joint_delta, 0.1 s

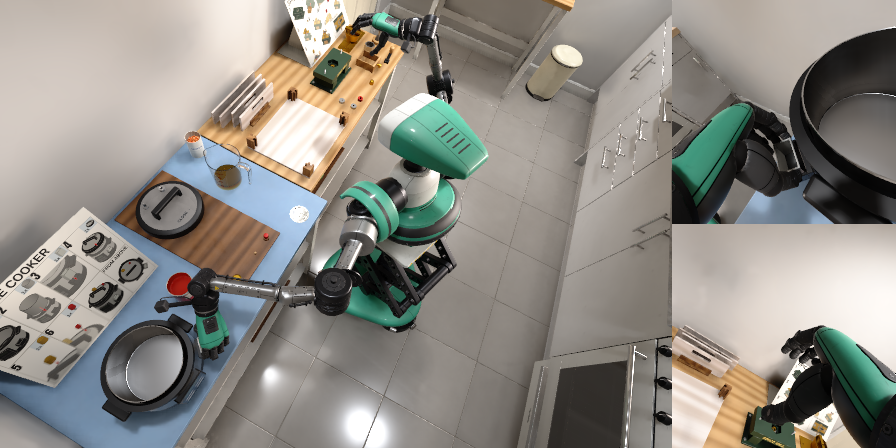R joints 105 43 -30 112 65 -95 33, 518 -147 1226, 47 18 -86, 81 31 50, 77, tips 15 1 124, 21 92 126, 4 93 125, -13 93 121, -27 93 108. L joints 78 125 -75 85 67 -95 132, 108 799 908, 6 28 -96, 97 -25 -1, 39, tips 15 -16 124, 21 -69 125, 4 -70 125, -13 -62 121, -28 -64 110. Torso joints 140. Base. Camera -160 721 1986, 26 -39 -88, -66 -74 13

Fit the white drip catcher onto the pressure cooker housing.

R500500500500500500500499t500500500i500500500r500499500l500501500 L500500503499502498497485t501475495i499514496m500509497 B500500500
